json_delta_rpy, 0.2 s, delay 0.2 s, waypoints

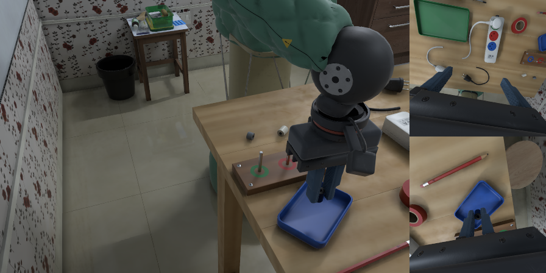R 863 -291 54, 0 1 -100, 0 -100 -1, 15. L 704 45 254, 0 0 -100, 0 -100 0, 110. Camera 1182 -534 445, -78 16 -61, 22 97 -3

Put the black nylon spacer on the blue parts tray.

{"right": {"position": {"x": 0.0, "y": -1.5, "z": -9.2}, "rotation": {"roll": -0.3, "pitch": 0.3, "yaw": -0.1}, "grip": 0.00}, "left": {"position": {"x": 0.3, "y": -0.7, "z": -0.4}, "rotation": {"roll": -0.1, "pitch": 0.0, "yaw": -0.1}}}
